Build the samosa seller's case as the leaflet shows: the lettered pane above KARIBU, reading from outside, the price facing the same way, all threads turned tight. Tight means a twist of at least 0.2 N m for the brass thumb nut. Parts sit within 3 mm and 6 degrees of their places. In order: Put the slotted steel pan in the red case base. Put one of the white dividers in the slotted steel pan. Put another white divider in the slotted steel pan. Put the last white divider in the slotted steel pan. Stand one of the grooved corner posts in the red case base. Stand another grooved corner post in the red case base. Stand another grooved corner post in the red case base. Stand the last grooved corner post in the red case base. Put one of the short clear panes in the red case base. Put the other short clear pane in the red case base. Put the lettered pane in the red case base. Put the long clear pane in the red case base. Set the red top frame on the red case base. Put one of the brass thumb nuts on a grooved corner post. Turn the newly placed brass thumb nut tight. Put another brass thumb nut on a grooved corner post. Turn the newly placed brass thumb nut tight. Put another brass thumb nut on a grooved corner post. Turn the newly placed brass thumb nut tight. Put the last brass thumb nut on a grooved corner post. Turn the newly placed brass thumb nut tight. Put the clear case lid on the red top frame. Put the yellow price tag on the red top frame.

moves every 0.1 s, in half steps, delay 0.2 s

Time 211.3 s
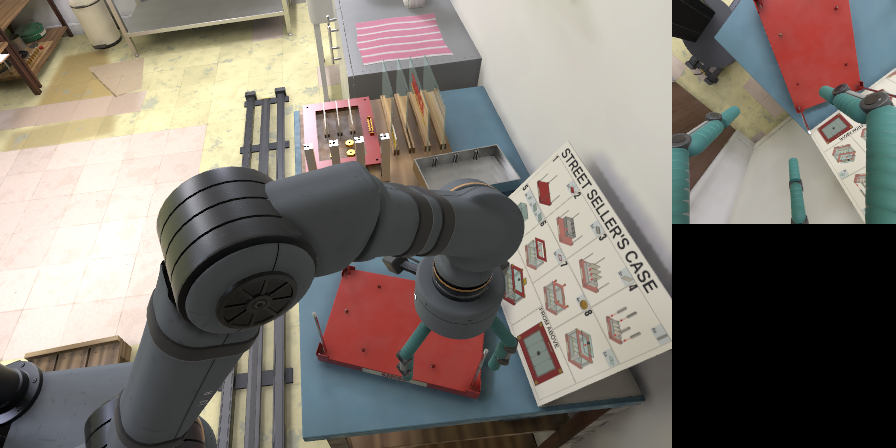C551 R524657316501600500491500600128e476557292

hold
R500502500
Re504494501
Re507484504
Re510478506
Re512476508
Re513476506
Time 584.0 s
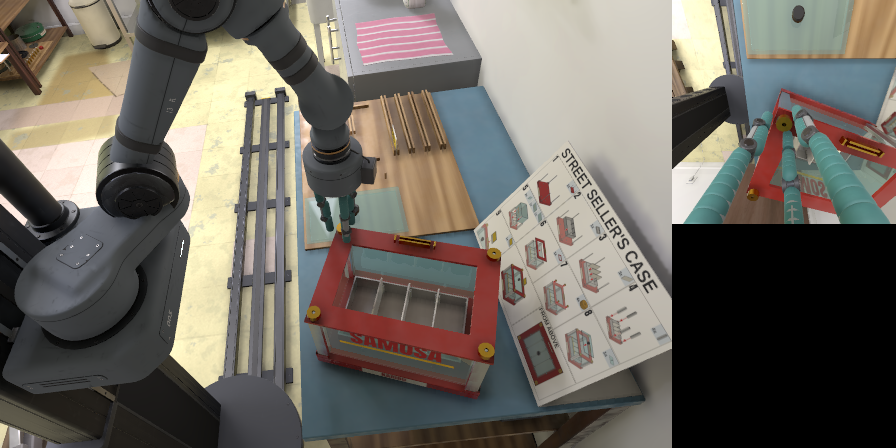C551 R485667384500600500559500580036e455544374

R500500500501380498500
R500498500500380500500
R500500500500382500500
R500500500502382501500
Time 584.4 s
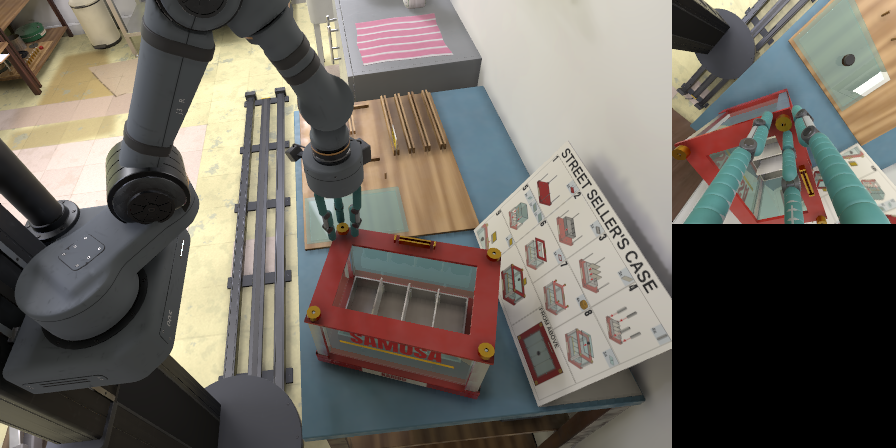C551 R485667384501600500475500597036e457543373

R500500500502382501500
R500500500502382501500
R500500500500380500500
R500498500500380500500
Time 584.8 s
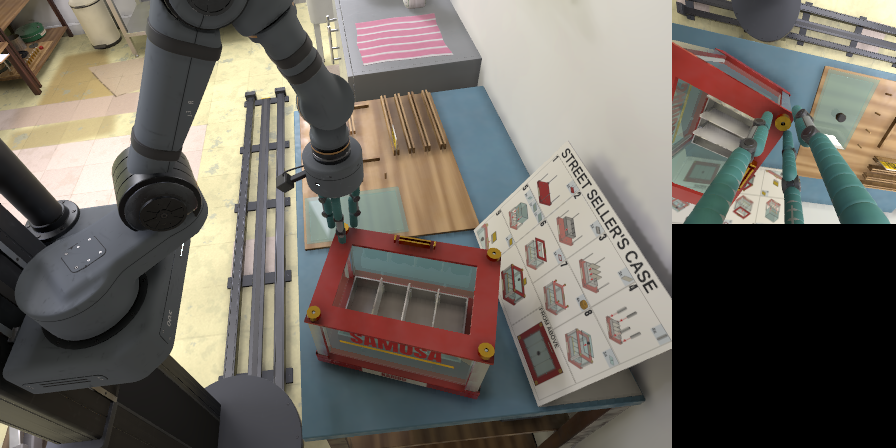C551 R485667384500600500409500542036e459542371

R500498500500382500500
R501500498502382501500
R501500498502380501500
R500500500500380500500
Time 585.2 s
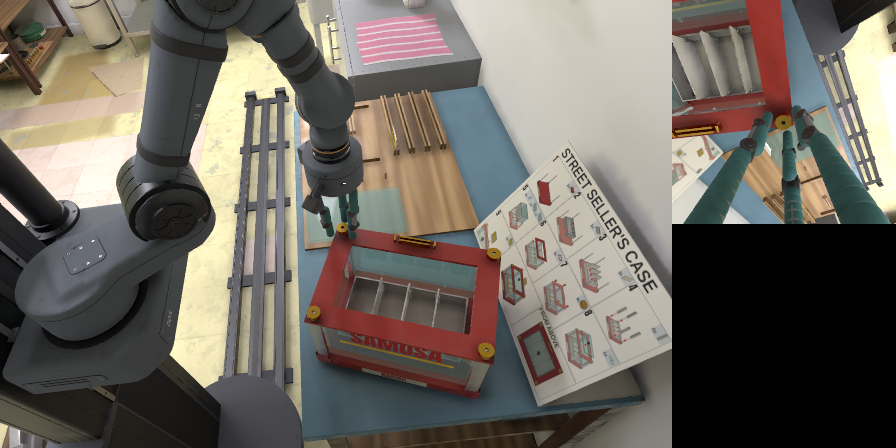C551 R485667384500600500410500457036e460542370

R500500500500388500463
R500500500500432500500
R500500500502476501500
hold
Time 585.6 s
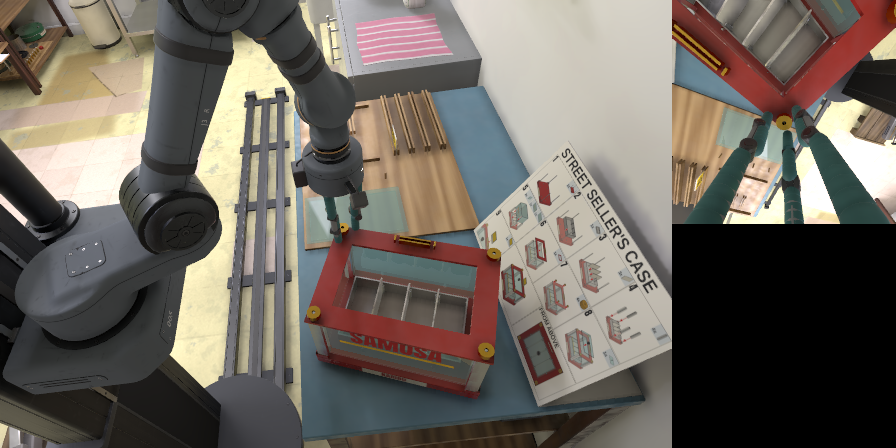C551 R485667384500600500475500403035e462542368

R499500502500500500500
hold
R499500502500508500500
R499500502500550500500e494498510
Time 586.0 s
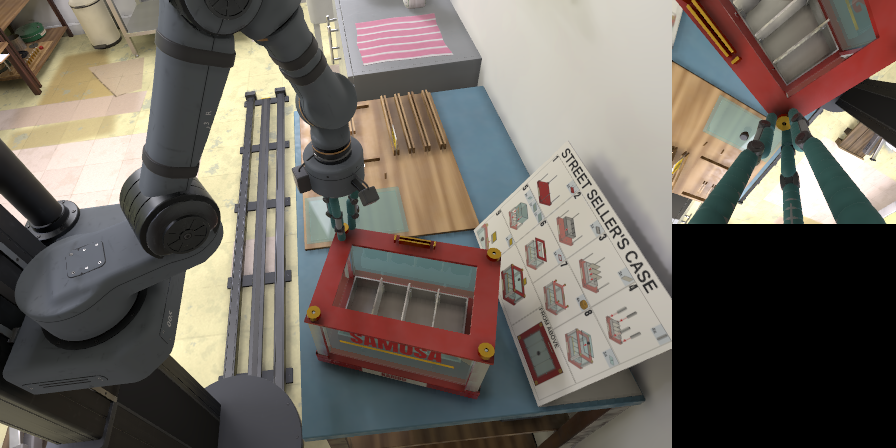C551 R485667384500600500486500401023e462542367

R499500502500594500500
R499500502500616500500
R499500502500620500500
R499500502500620500500
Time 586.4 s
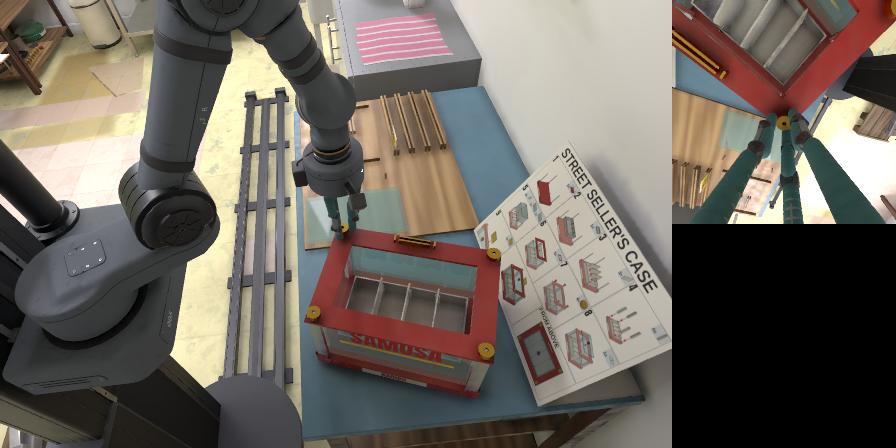C551 R485667384500600500453500412022e461542369

R499500502500620500500
R499500502500620500500
R499500502500620500500
R500500503499620502500
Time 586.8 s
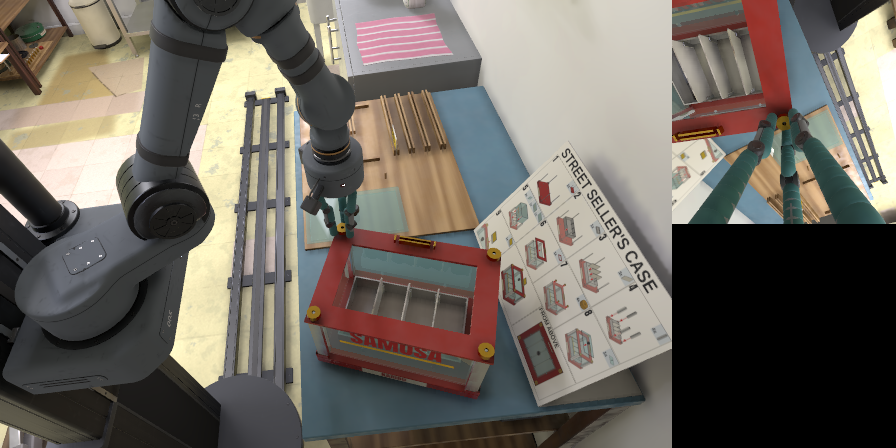C551 R485667384500600500402500481022e460542370

R500500503499620502500
R500500503500618500500
R500500503500620500500
R500500503500620500500
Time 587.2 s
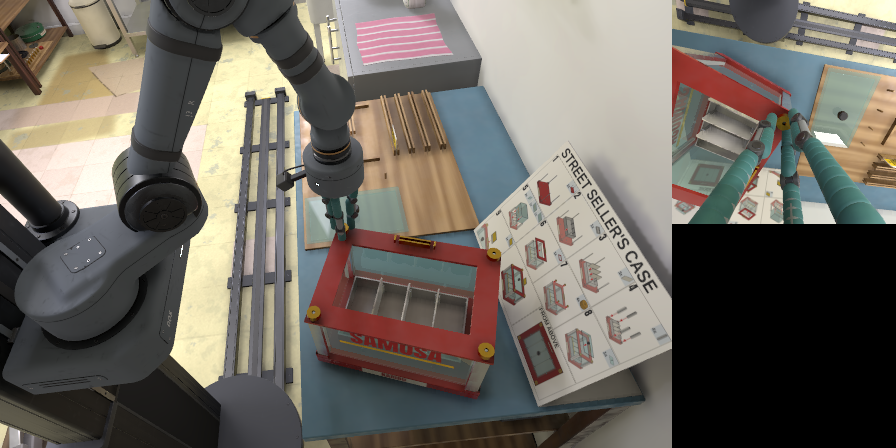C551 R485667384500600500423500564022e459542372

R500500503498620499500e485506511
R500500503500620500500
R500500503500618500500
R500500503500618500500
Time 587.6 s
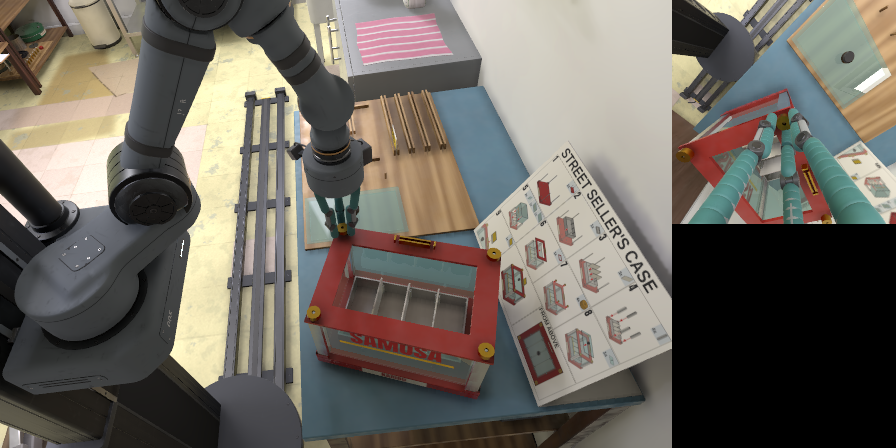C551 R485667384500600500512500599022e456543373

R500500503500620500500
R500502503500620500500
R499502502499618502500
R499502502499620502500
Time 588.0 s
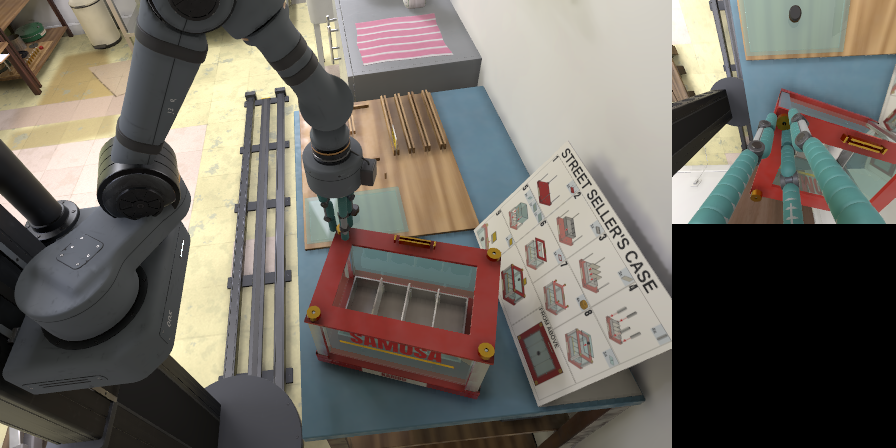C551 R485667384500600500578500562022e455544374

R499502502499620502500
R499502502499620502500
R499502502499620502500
R499502502497620500500
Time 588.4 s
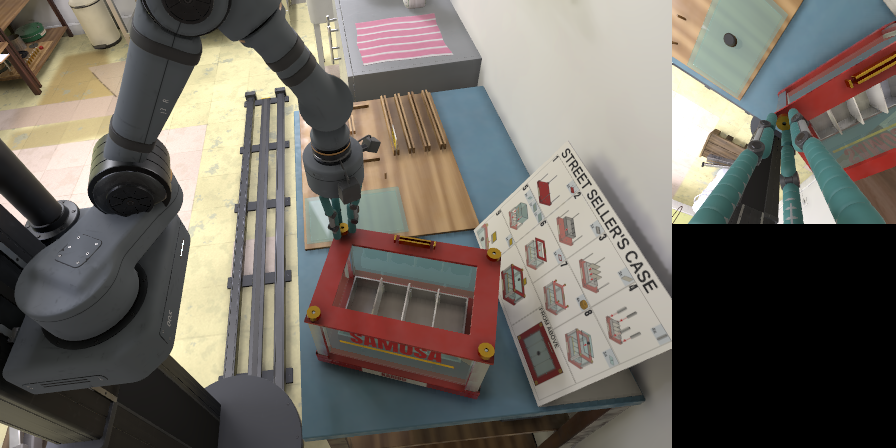C551 R485667384500600501598500479022e453545375

R499502502499612502514
R499502502500570500500
R499502502500526500500
hold
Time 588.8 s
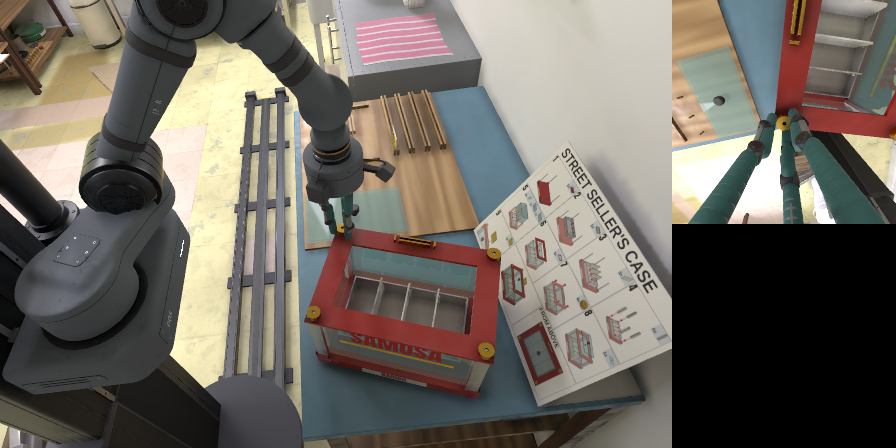C551 R485667384500600500547500412022e451546375

R500498500
hold
hold
hold
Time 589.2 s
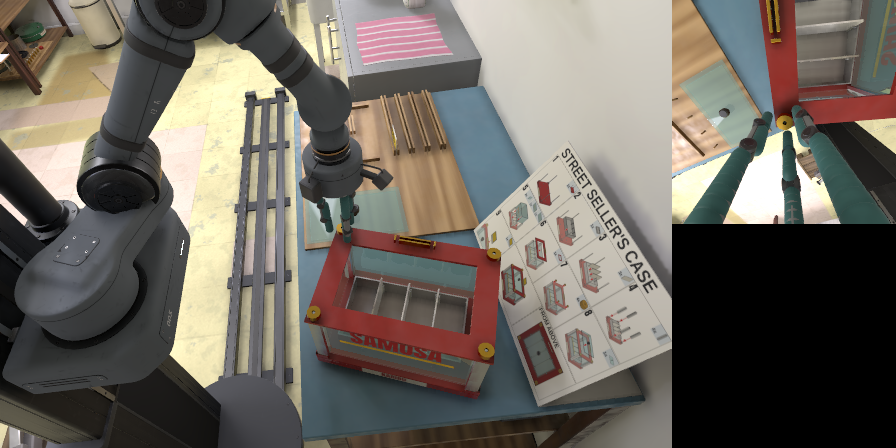C551 R485667384500600500537500407036e451546375

R500500500500450500500
R500500500500402500500
R501500498500382500500e503500500
R500500500500380500500
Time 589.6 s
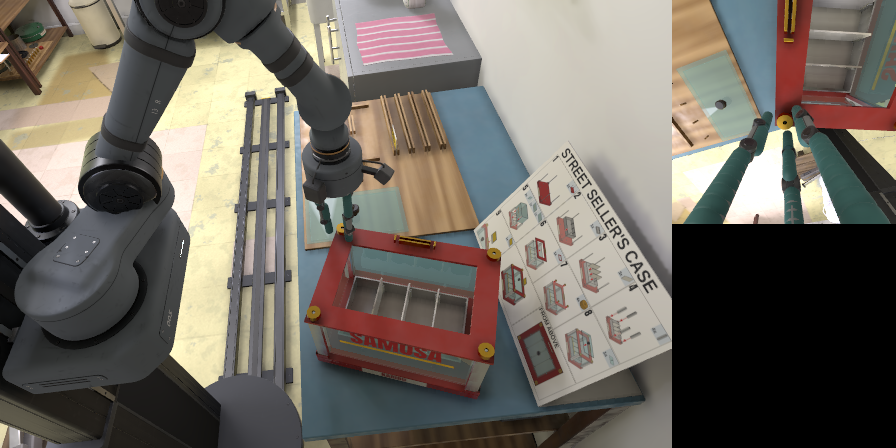C551 R485667384500600500559500419036e451546375

R499500502502380501500
R500500500502382501500
R501502498503382500500
R501500498501382498500
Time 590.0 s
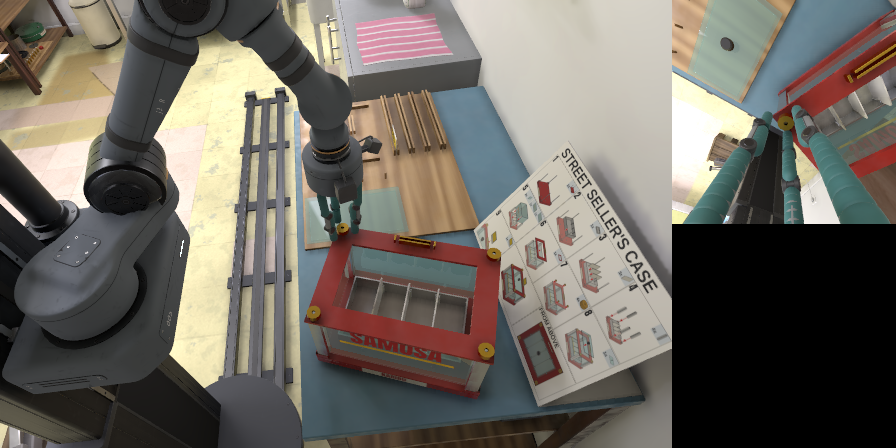C551 R485667384500600500600500505036e453545375

R500498500500382500500
R500500500500380500500
R500502500502380501500
R500500500502380501500
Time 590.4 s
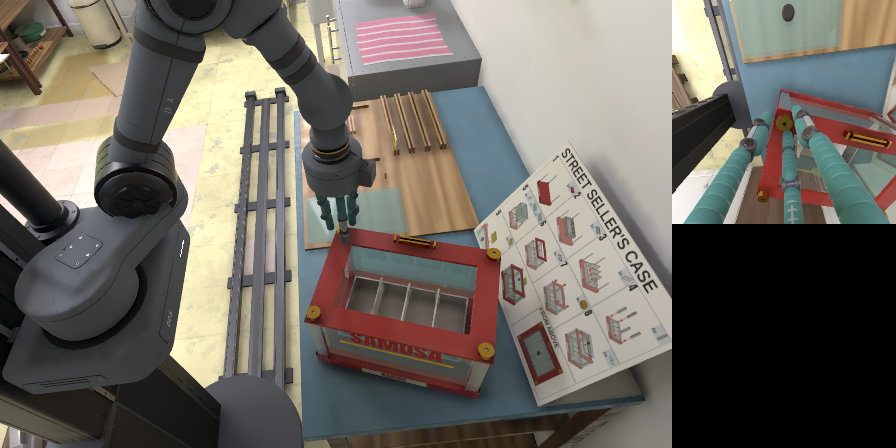C551 R485667384500600500568500573036e454544375

R500500500502382501500
R498500499500382500500
R500500500500380500500
R500500500502382501500
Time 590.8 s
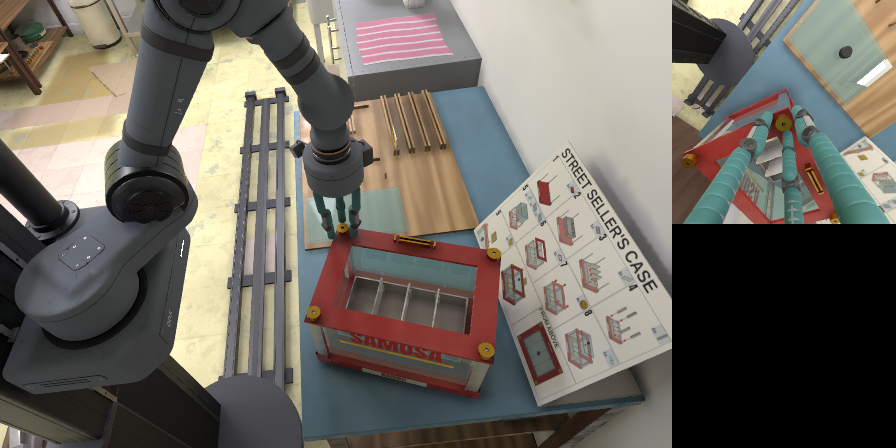C551 R485667384500600500486500599036e457543373

R501500498502382501500
R501500498502380501500
R500500500502380501500
R500500500500382500500
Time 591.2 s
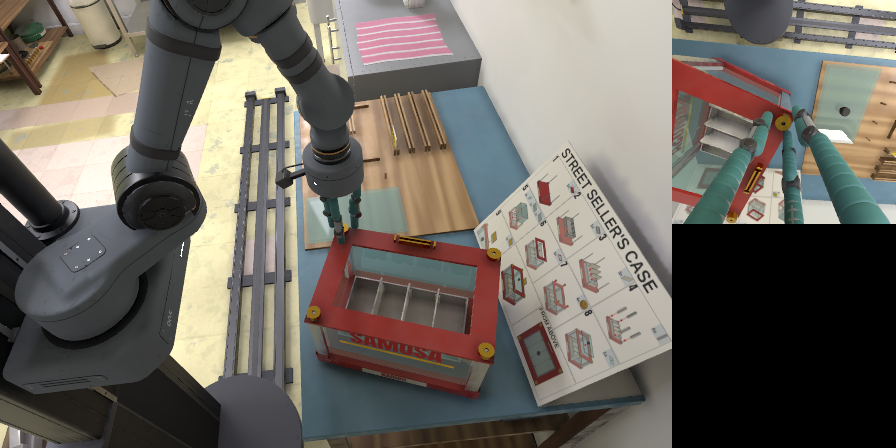C551 R485667384500600500415500552036e459542372

R500500500500382500500
R500500500502380501500
R500500500502382501500
R500500500502382501500
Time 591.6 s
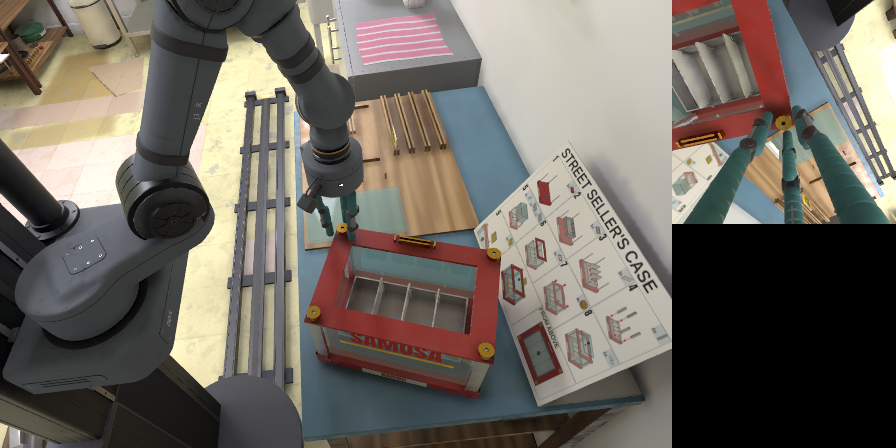C551 R485667384500600500406500467036e460542370

R500500500500382500500
R500500500500390500463
R500500500502430501500
R500500500502474501500e499500502
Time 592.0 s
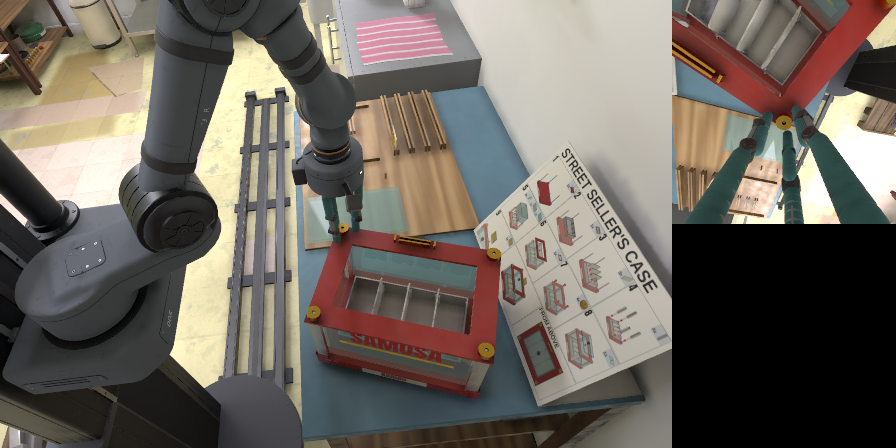C551 R485667384500600500465500406036e462542368

hold
hold
hold
hold
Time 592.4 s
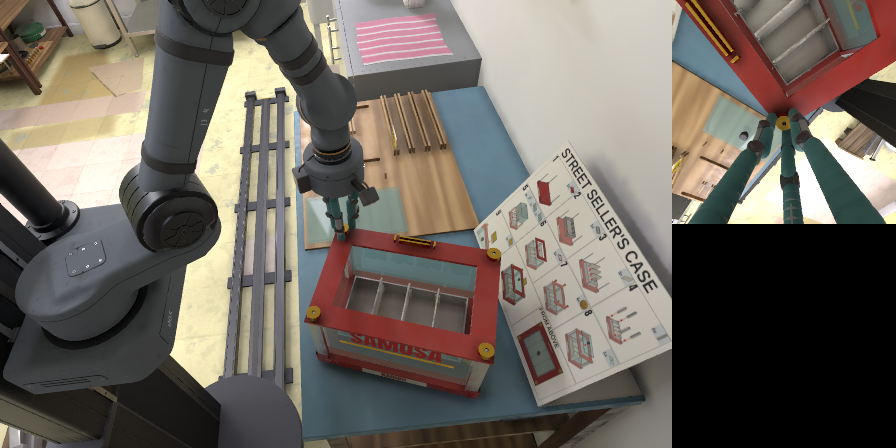C551 R485667384500600500486500401023e462542368

hold
R500500500500508500500
R500500500500550500500
R500500500500594500500
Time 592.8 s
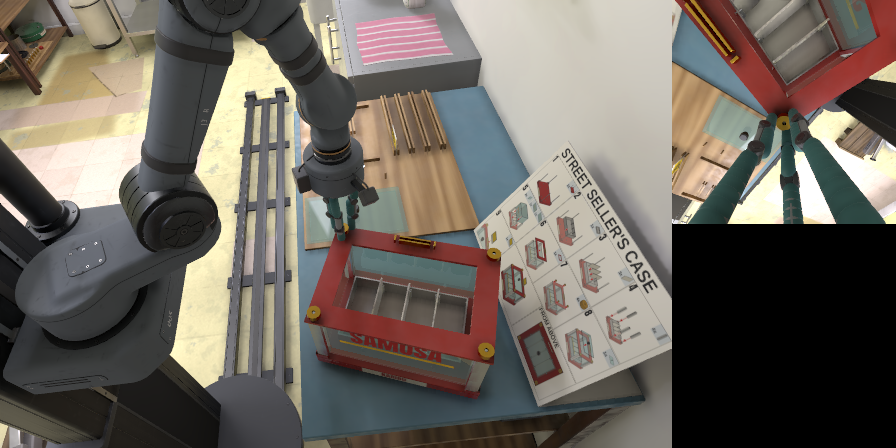C551 R485667384500600500485500401022e462542368

R500500500498614499500
R499500502498618499500
R499500502500618500500
R499500502500618500500
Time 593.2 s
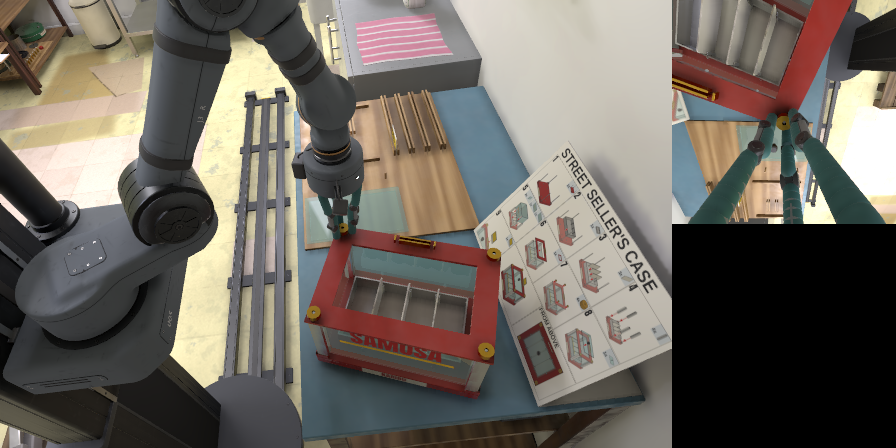C551 R485667384500600500426500432022e461542369

R499500502500620500500
R499500502500620500500
R499500502500620500500
R499500502499620502500
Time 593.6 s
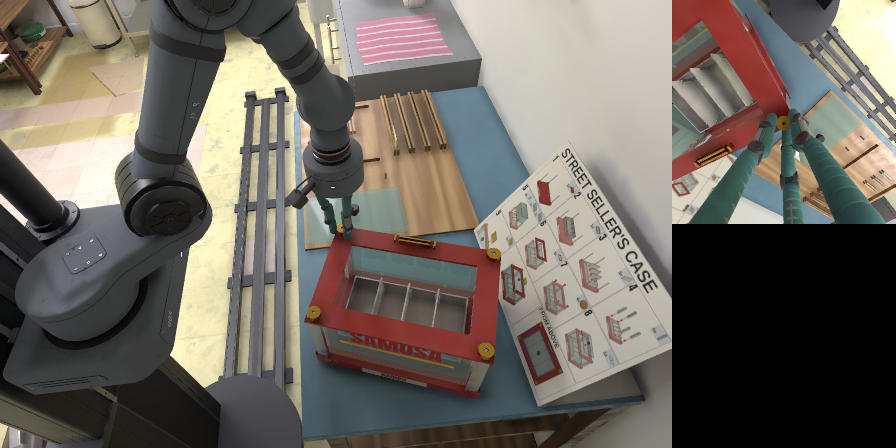C551 R485667384500600500403500525022e459542371

R499500502499618502500
R499500502500618500500
R497500503500620500500
R497500503500620500500
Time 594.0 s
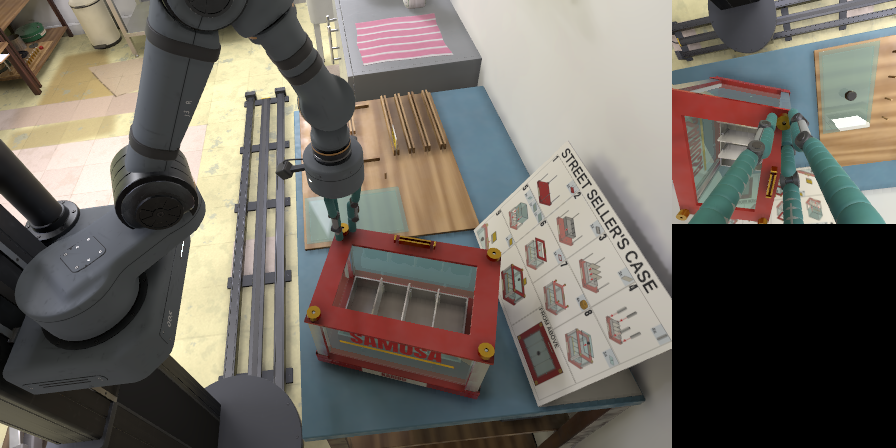C551 R485667384500600500458500591022e458543372

R497500503500618500500e485508511
R497500503499618502500
R499500504499620502500
R500500503500620500500
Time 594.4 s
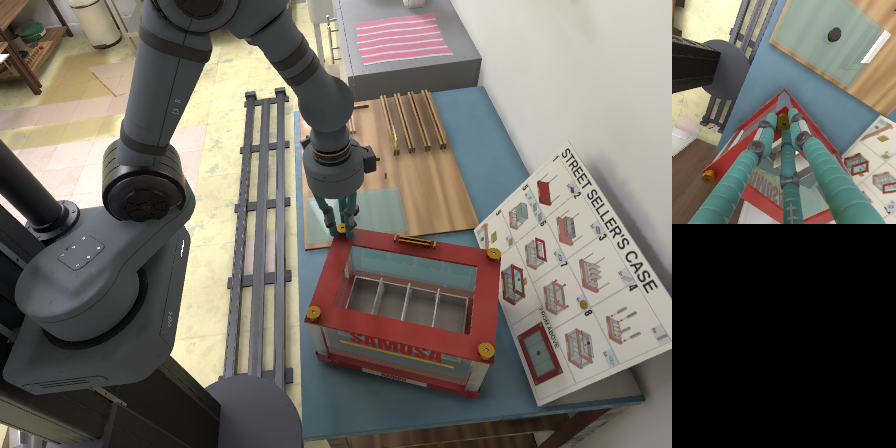C551 R485667384500600500544500590022e455544374

R500500503500620500500
R500500503500618500500
R500502503500618500500
R500502503499618502500
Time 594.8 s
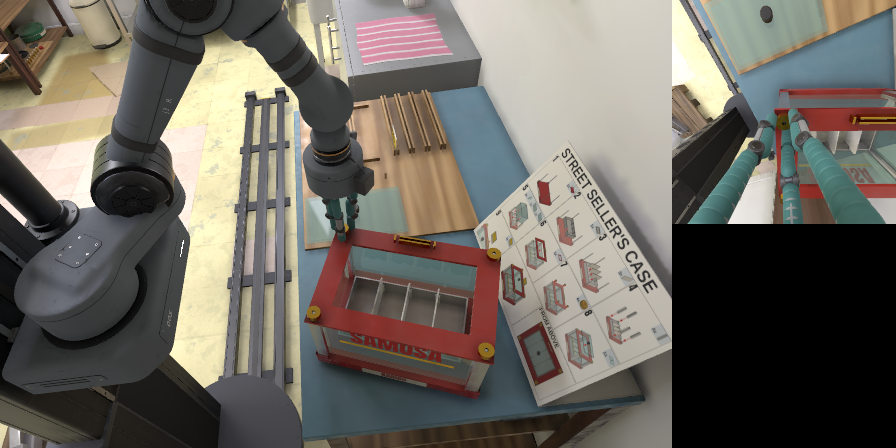C551 R485667384500600500594500533022e454545375

R500502503499620502500
R500502503497620500500
R500502503497620500500
R500502503500612500514
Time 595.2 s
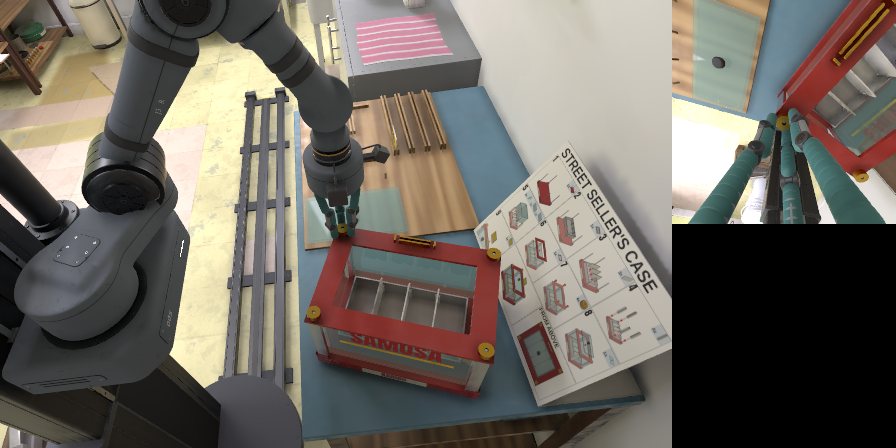C551 R485667384500600500579500439022e452546375

R499502502500570500500
hold
hold
R502500501500500500500
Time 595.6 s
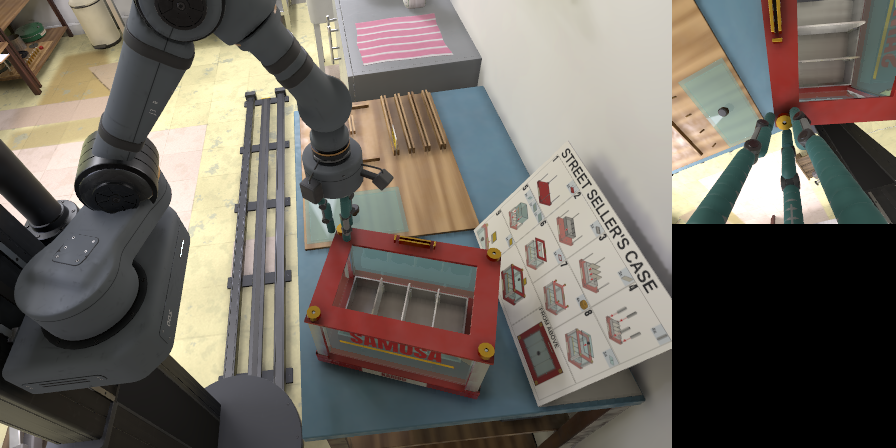C551 R485668384500600500537500407036e451547376

hold
hold
R500498500500450500500
R501498498500400500500
R501500498500382500500
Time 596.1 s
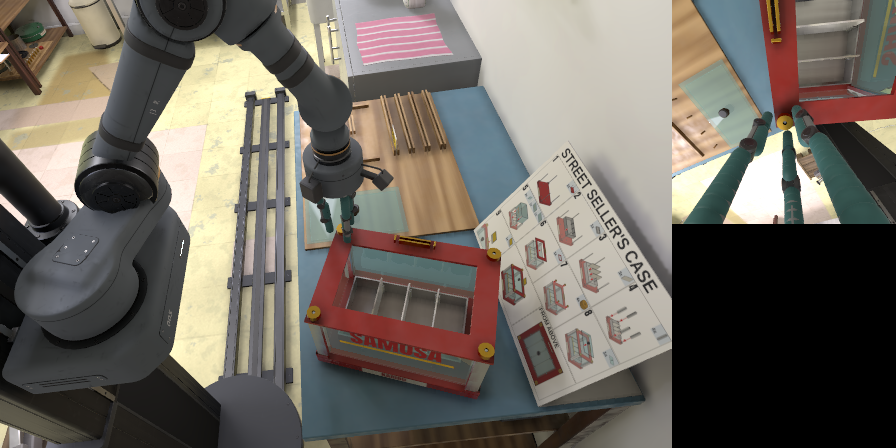C551 R485668384500600500537500407036e451547376

R500502500503382500500
R498500499502380501500
R501500498500380500500
R500500500500382500500
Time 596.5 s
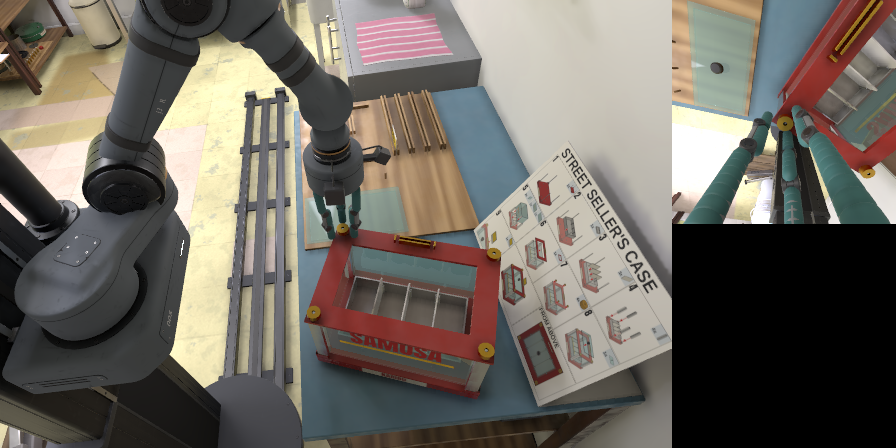C551 R485668384500600500596500472036e453545375

R500500500503382500500
R500500500502382501500
R500500500502380501500e505498497
R500500500502380501500
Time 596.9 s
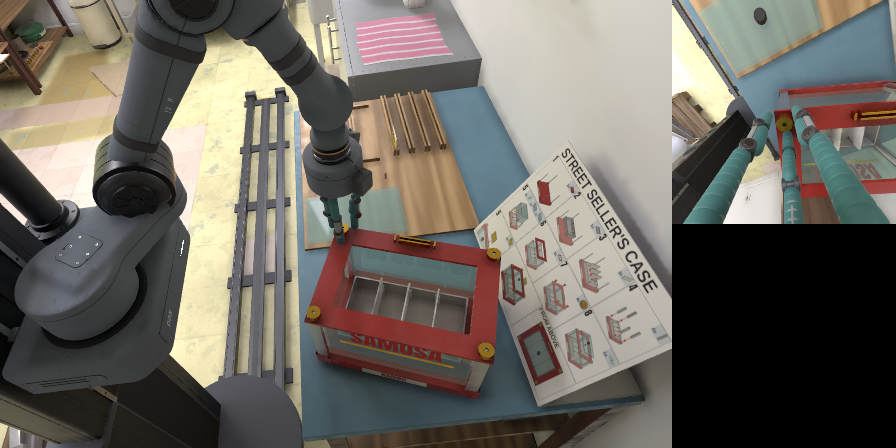C551 R485668384500600500588500547036e455544375

R500500500500382500500
R500500500501382498500
R500500500502380501500
R500500500502380501500
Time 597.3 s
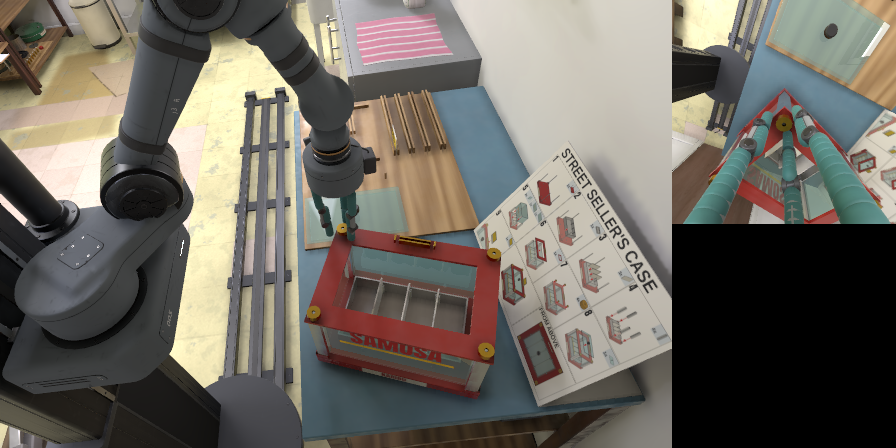C551 R485668384500600500519500598036e456544374

R500500500502380501500
R500500500500382500500
R500500500500382500500
R500500500502382501500
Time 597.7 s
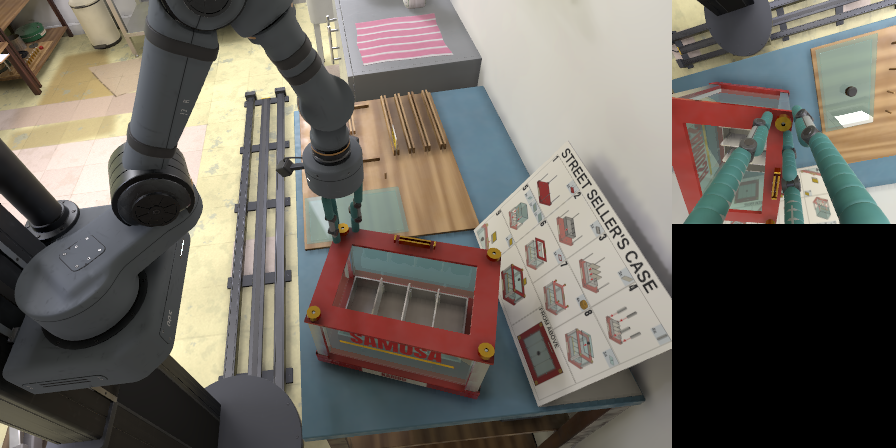C551 R485667384500600500428500569036e459543372

R501500498502380501500
R501500498500380500500
R500500500500382500500
R499500502502382501500
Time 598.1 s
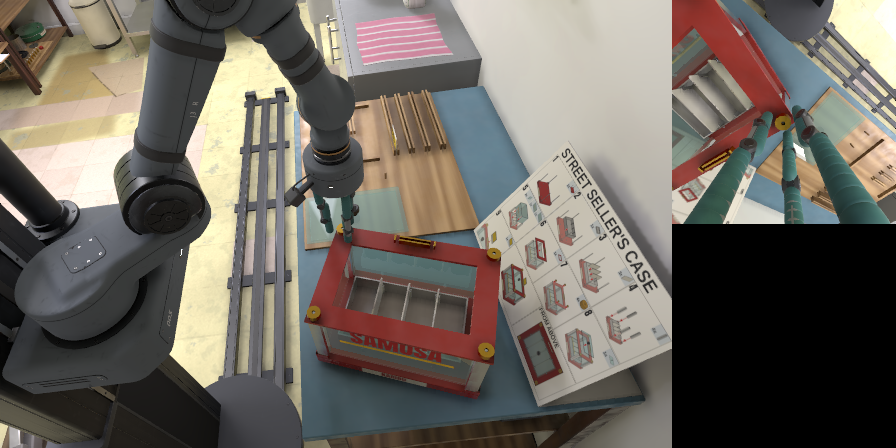C551 R485668384500600500400500499036e460542371

R500500500502380501500
R501500498502380501500
R500500500500390500463
R500500500500432500500
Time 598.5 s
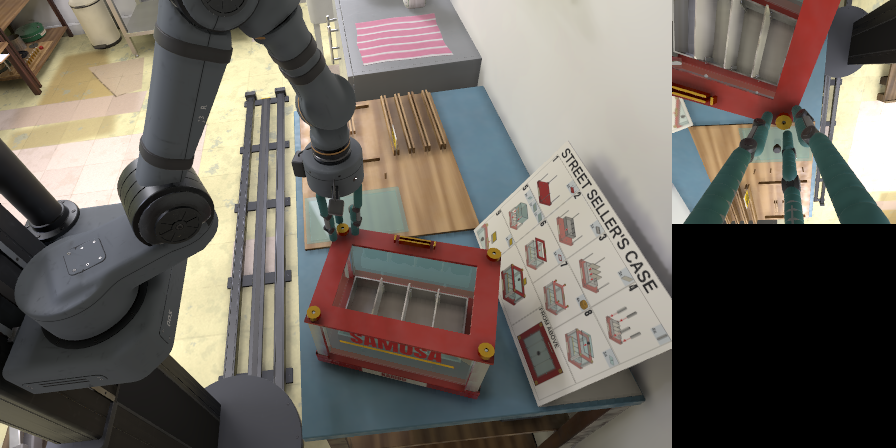C551 R485668384500600500438500422036e462542369

R500500500500474500500
hold
R500500500
hold
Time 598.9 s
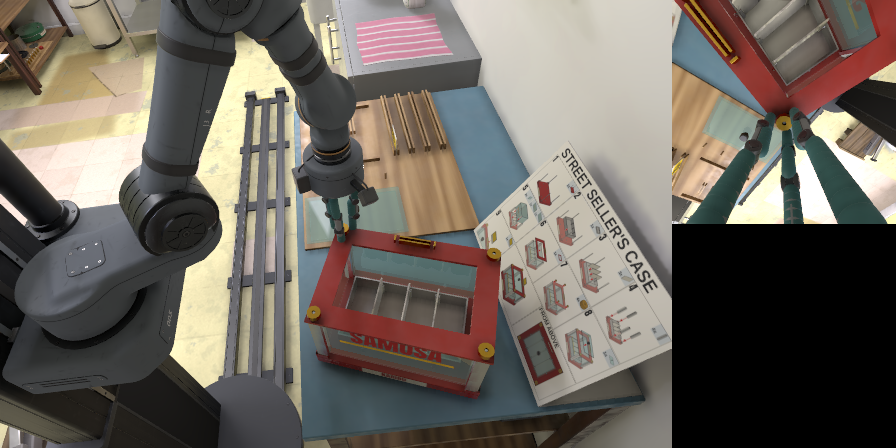C551 R485668384500600500486500401023e462542368

hold
hold
R500500500500508500500
R500500500500550500500
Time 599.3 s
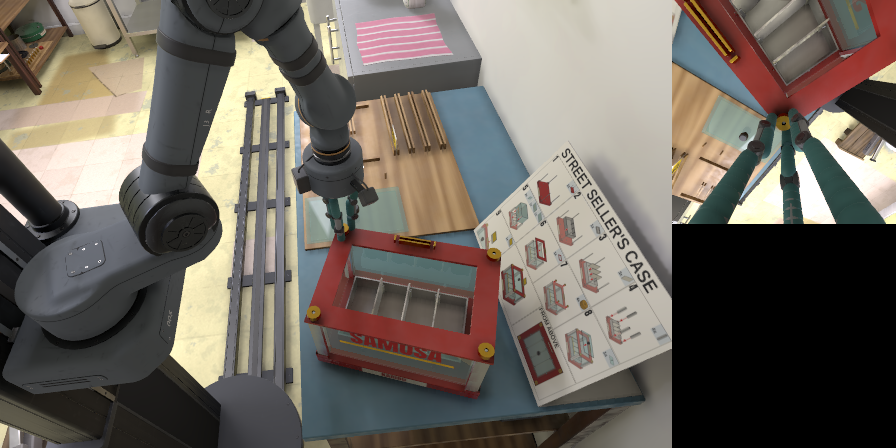C551 R485668384500600500486500401022e462542368

R500500500500594500500e492500512
R500500500500614500500
R500500500500618500500
R500500500500618500500
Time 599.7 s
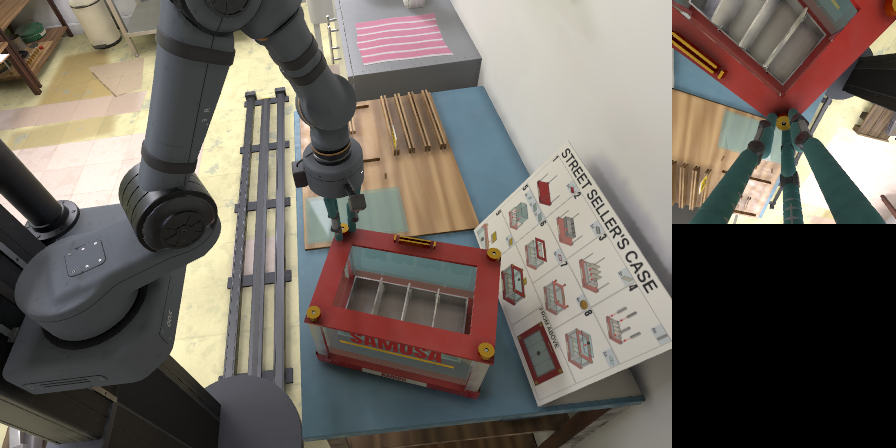C551 R485668384500600500452500412022e462542369

R500500500500620500500
R500500500500620500500
R499500502498620499500
R499500502497618500500
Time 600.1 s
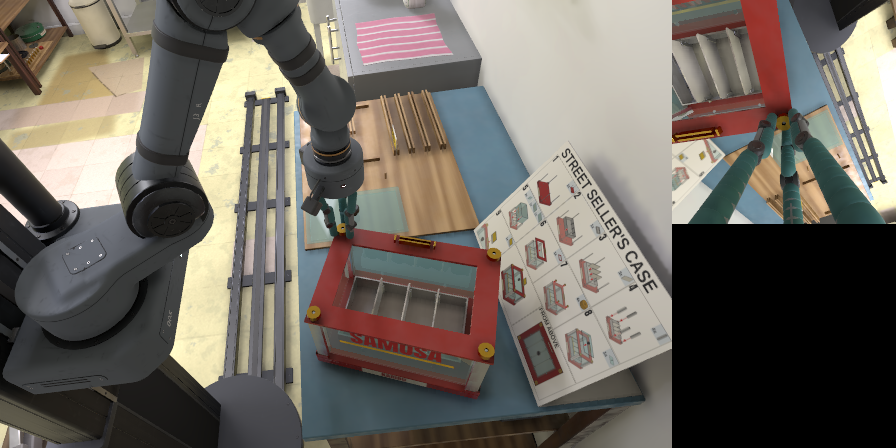C551 R485668384500600501402500481022e460542371

R499500502499618502500
R499500502500620500500
R499500502500620500500
R499500502500618500500
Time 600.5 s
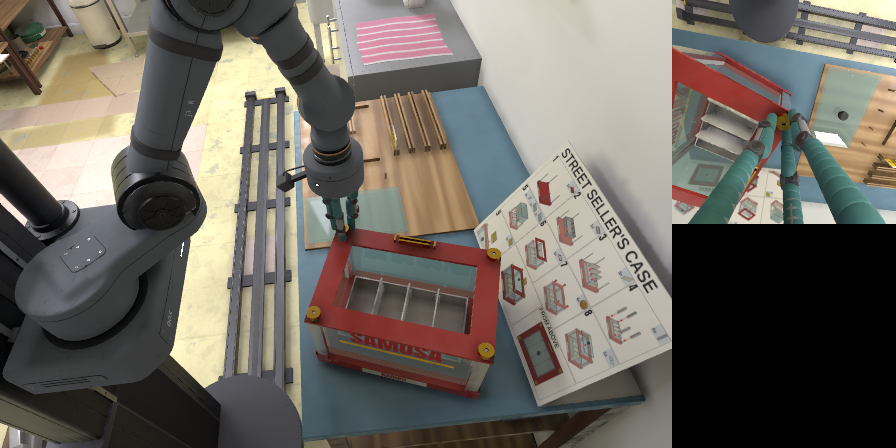C551 R485668384500600500431500572022e458543373

R499500502500618500500
R499500502500618500500
R497500503500620500500
R497500503500620500500
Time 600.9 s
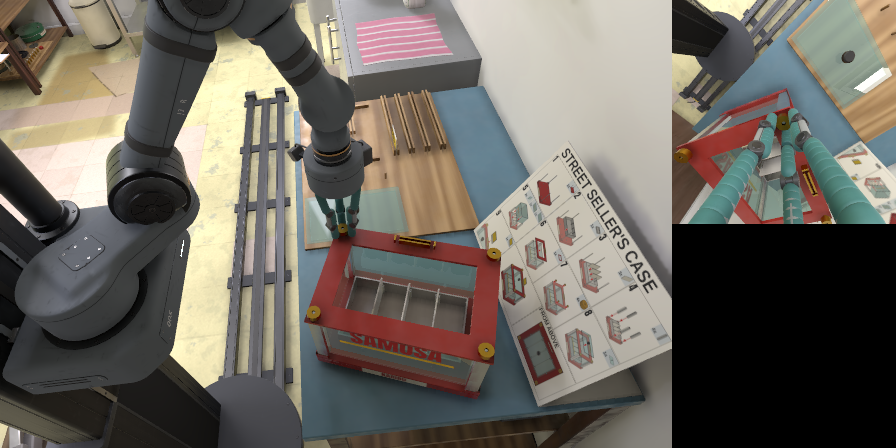C551 R485668384500600500501500600022e457543373

R497500503499618502500
R497500503499618502500e485510508
R497500503500620500500
R497500503498620499500
